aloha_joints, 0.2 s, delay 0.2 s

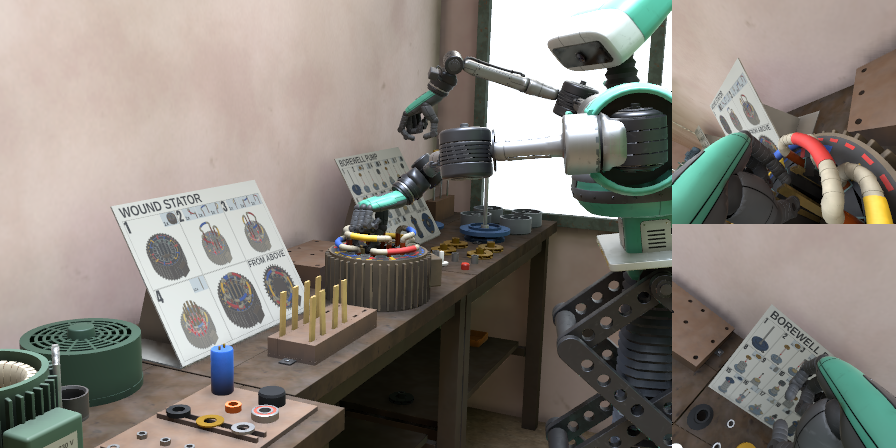R joints 147 82 -121 96 84 -80 27, 501 -473 1064, -12 3 -99, 96 -26 -12, 12, tips 18 28 107, 17 67 107, 7 43 74, -10 40 65, -22 39 59. L joints 93 0 -101 76 38 -100 101, 570 -36 870, 17 27 -95, -87 -40 -27, 5, tips 15 -32 125, 16 -61 125, 6 -44 74, -10 -40 66, -21 -39 60. Torso joints 221. Base. Camera 260 1711 1250, 21 -96 -18, -98 -21 1
[1.618, -0.006, -1.763, 1.335, 0.660, -1.748, 1.770, 0.06, 0.015, -0.032, 0.125, 0.016, -0.061, 0.125, 0.006, -0.044, 0.074, -0.010, -0.040, 0.066, -0.021, -0.039, 0.060, 2.567, 1.435, -2.112, 1.669, 1.464, -1.393, 0.477, 0.12, 0.018, 0.028, 0.107, 0.017, 0.067, 0.107, 0.007, 0.043, 0.074, -0.010, 0.040, 0.065, -0.022, 0.039, 0.059, 0.221, 0.000, 0.000, 0.000]

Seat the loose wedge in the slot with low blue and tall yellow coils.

[1.618, 0.014, -1.763, 1.362, 0.657, -1.753, 1.775, 0.06, 0.015, -0.032, 0.125, 0.016, -0.062, 0.126, 0.006, -0.044, 0.074, -0.010, -0.040, 0.066, -0.021, -0.039, 0.060, 2.567, 1.435, -2.112, 1.668, 1.464, -1.393, 0.476, 0.13, 0.017, 0.028, 0.107, 0.017, 0.067, 0.107, 0.007, 0.043, 0.074, -0.010, 0.040, 0.065, -0.021, 0.039, 0.059, 0.221, 0.000, 0.000, 0.000]
